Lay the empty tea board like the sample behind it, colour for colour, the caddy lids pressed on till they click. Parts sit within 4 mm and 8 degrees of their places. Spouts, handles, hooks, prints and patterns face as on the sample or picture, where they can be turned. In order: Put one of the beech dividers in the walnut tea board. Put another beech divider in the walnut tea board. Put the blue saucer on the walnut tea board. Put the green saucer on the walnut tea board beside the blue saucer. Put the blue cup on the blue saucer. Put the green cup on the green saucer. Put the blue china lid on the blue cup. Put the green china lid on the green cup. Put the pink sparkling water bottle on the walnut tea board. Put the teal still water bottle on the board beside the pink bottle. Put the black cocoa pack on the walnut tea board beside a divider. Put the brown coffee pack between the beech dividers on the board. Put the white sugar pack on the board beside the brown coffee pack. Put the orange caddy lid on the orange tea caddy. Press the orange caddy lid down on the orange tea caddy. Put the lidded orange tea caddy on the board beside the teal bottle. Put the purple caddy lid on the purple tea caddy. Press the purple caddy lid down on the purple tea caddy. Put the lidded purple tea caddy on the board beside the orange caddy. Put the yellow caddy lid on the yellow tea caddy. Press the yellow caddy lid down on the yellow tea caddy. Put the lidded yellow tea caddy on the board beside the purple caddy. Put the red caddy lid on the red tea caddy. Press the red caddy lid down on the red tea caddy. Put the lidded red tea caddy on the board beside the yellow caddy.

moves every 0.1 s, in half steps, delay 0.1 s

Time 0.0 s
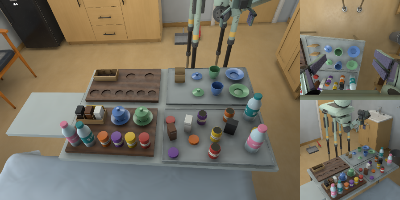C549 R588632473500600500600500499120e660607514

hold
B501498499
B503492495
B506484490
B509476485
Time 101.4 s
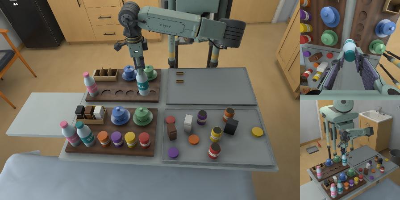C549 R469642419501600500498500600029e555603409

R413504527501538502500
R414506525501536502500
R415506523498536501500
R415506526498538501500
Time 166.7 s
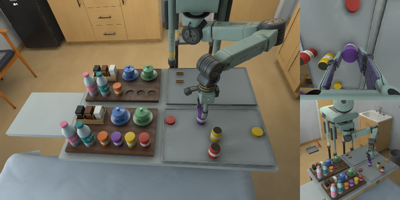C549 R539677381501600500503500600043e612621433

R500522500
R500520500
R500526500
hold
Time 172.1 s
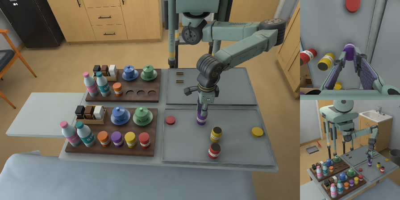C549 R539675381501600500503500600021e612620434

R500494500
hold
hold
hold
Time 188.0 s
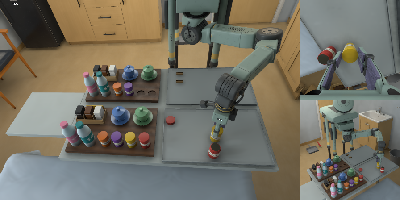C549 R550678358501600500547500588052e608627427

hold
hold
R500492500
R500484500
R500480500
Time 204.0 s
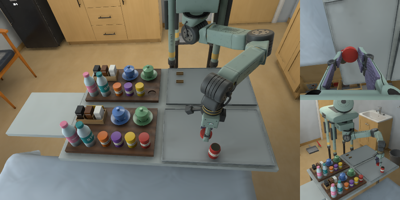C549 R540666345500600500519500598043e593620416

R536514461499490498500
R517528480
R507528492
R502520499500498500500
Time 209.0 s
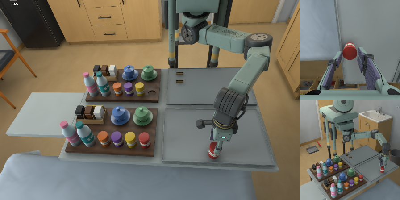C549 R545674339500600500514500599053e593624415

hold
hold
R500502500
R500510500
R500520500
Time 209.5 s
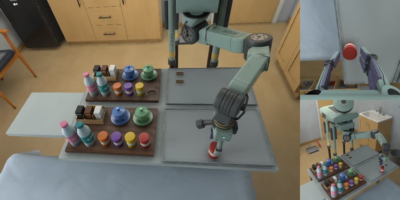C549 R545675339500600500514500599057e593625415

R502522499
R502518499
R501510502
hold
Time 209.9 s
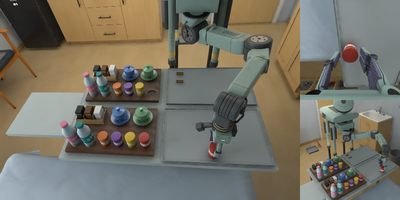C549 R545679339500600500514500599057e593626415

R500500500
R500500500500500500471
hold
hold
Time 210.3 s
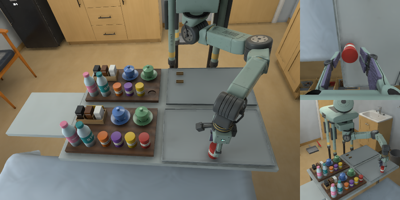C549 R545679339500600500514500599050e593626415

hold
hold
hold
R500498500
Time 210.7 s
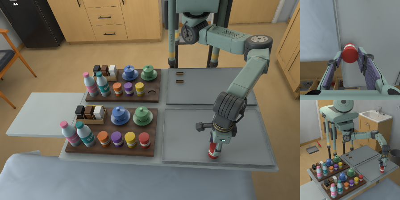C549 R545679339500600500514500599044e593626415

R500494500
R499486498
R500474500
R500466500
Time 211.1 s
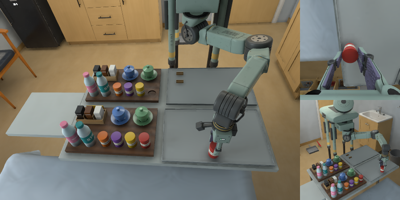C549 R545676339500600500514500599043e593625415

R500470500
R499478498
R500490500
hold
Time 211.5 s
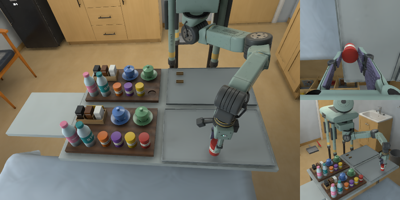C549 R545671339500600500514500599043e592623415

hold
hold
R498488501
R497474502
R493464510500502500500
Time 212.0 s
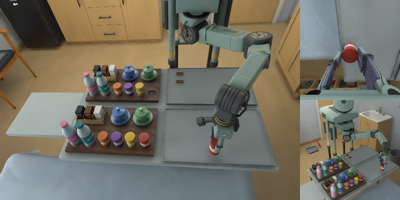C549 R545669340500600500514500599043e592622415

R484464522500504500500
R467476547500510500500
R451490569500514500500
R442500583502516499500
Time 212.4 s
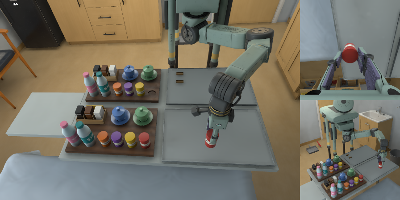C549 R538664349501600499521501598043e594618418

R439502585503518500500
R436502588503518500500
R437502587501518502500
R435502591501518502500
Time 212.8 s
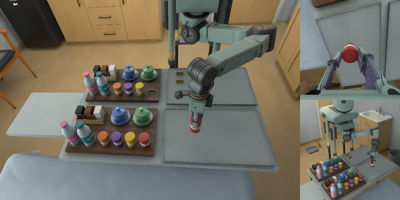C549 R525664367501600499533500594043e596617420

R437502592501518502500
R437502589503518500500
R435502591503520500500
R436502588501518502500
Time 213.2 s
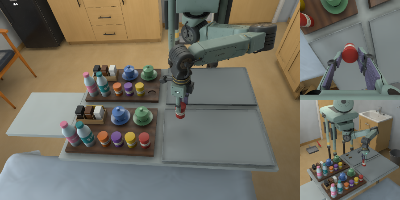C549 R512665386501600500546500589043e594615419

R436502588501518502500
R437502587503518500500
R436502588503518500500
R435502591500520500500
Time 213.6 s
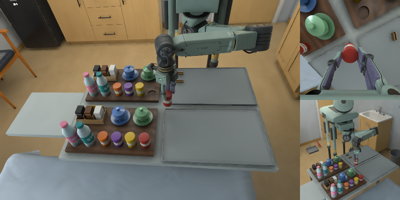C549 R498665404501600500557500582043e587613415

R435500591500520500500
R439500585501518502500
R445504576501516502500e440496477
R459516558501512502500e445518473
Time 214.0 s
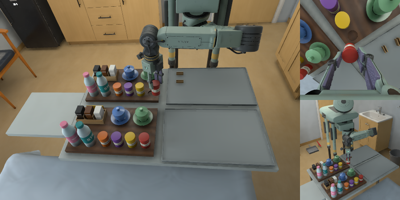C549 R485666423501600500568500574043e574610410

R473528538501508502500e461540472
R488532517e480538480
R496528505
R500516500
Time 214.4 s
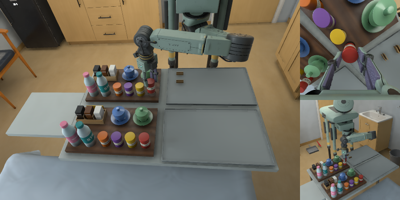C549 R482672428500600500570500571043e569616406

R500506500
R500502500
hold
hold
R503512500
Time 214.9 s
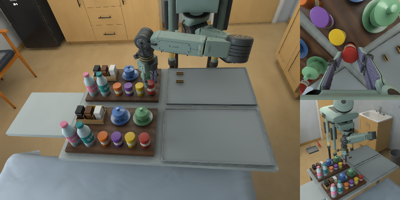C549 R482673428500600500570500571043e569617406

R503522500
R503526500
R500520500500500500510
R500512500
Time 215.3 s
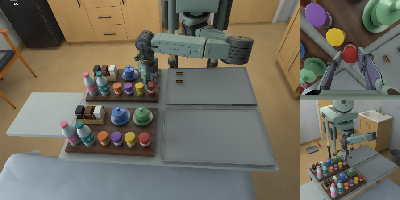C549 R482677428500600500570500571043e570619405

hold
hold
R500498500
R500488500
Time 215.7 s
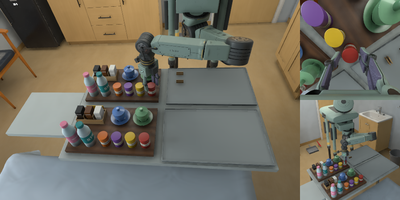C549 R482678428500600500570500571054e570619405

R500474500
R500450500
R500428500
R500408500
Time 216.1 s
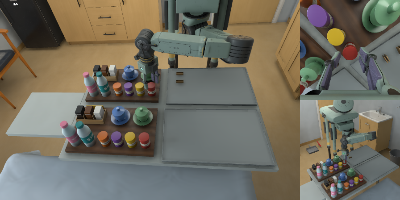C549 R482670428500600500570500571054e570615407

R500402500
R500404500
R498416501502500499540
R498442501502500499540
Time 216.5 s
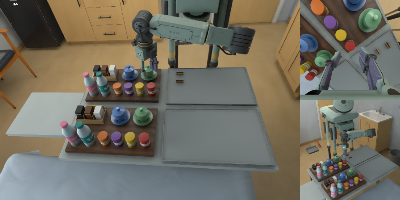C549 R482650428500600500570500571054e568607410

R499464498499500498540
R499482498499500498540
R500494500500500500540
R500500500500500500540
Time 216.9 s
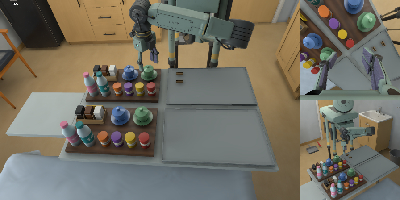C549 R482643428501600500570500571080e567604411

R500502500500500500536
hold
hold
hold
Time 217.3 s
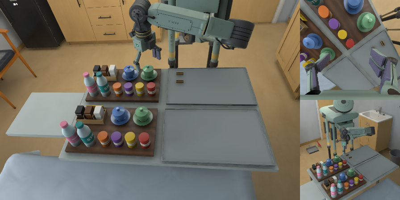C549 R482643428501600500570500571115e567604411

hold
hold
hold
hold
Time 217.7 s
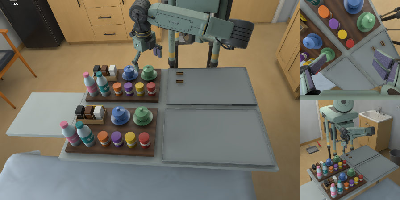C549 R482643428501600500570500571120e567604411

hold
hold
hold
hold
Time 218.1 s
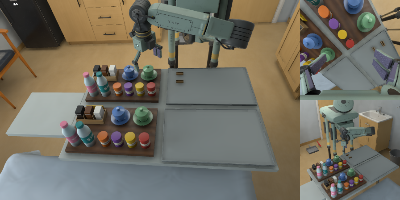C549 R482643428501600500570500571120e567604411

hold
hold
hold
hold
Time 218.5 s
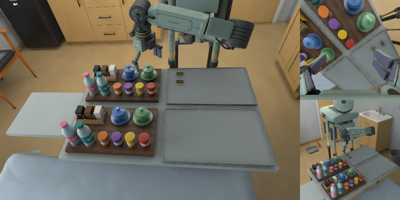C549 R482643428501600500570500571120e567604411

done
